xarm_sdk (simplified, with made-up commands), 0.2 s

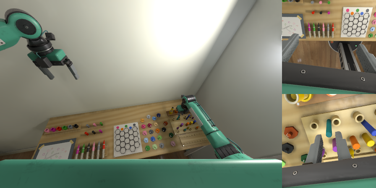R 574 -354 109, 0 0 -100, 17 -99 0, 24. L 502 366 599, 0 0 -100, 0 -100 0, 110. Base. Head 0 49. Camera 134 1 902, 65 0 -76, 0 -100 0
right.set_servo_cartesian([574.0, -354.0, 109.1, 179.8, 0.1, 9.9])
right.set_gripper_position(188)
left.set_servo_cartesian([502.1, 366.1, 598.8, 179.9, 0.2, 0.0])
left.set_gripper_position(850)
base.move(0.0, 0.0, 0.0)
head.move(-0.1, 49.3)

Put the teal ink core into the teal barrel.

right.set_servo_cartesian([573.8, -354.6, 95.4, 179.8, 0.1, 9.9])
left.set_servo_cartesian([501.6, 366.1, 599.2, 179.9, 0.1, 0.1])
base.move(-0.1, -0.1, 0.0)
